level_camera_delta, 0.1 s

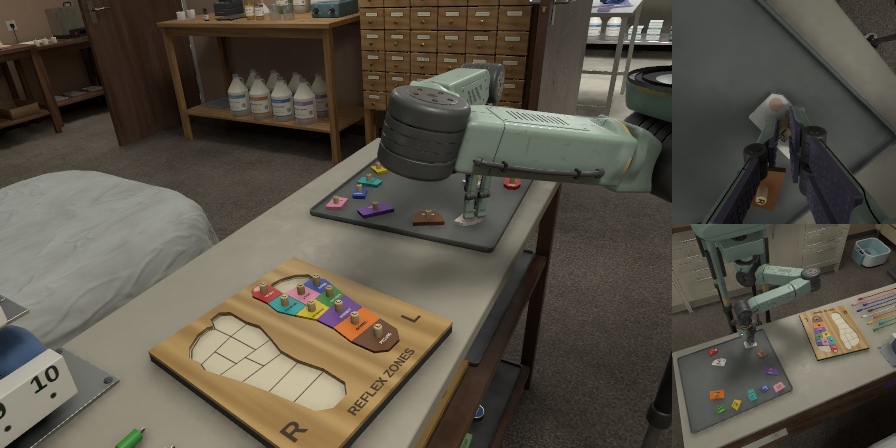R 241 468 905, 0 100 0, 17 0 -98, 10. Base. Camera 503, -3 47 88, 100 7 0

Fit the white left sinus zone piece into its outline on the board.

R500495500500500500490 B500500500
